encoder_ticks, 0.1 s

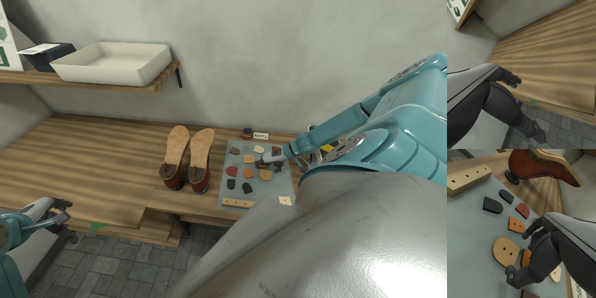R joints 23 96 -82 105 33 12 29, 255 -461 35, 0 0 -100, 84 54 0, 41, tips 15 8 118, 15 86 118, 6 43 74. L joints 25 9 -15 120 4 -101 18, 482 184 187, 0 0 -100, -100 0 0, 96, tips 15 12 123, 21 -106 124, 4 -106 125. Torso joints 358. Base. Head -42 49. Camera 109 -52 628, 48 -44 -76, -67 -74 0
2304,3146,1119,3243,2419,2187,2381,41,15,8,118,15,86,118,6,43,74,2330,2151,1880,3410,2094,904,2247,96,15,12,123,21,-106,124,4,-106,125,358,0,0,2048,1566,2608

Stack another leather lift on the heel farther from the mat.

2309,3128,1109,3226,2433,2189,2363,41,16,8,118,15,86,118,6,43,74,2330,2151,1880,3410,2094,904,2248,96,15,12,123,21,-106,124,4,-106,125,358,0,0,2048,1568,2608
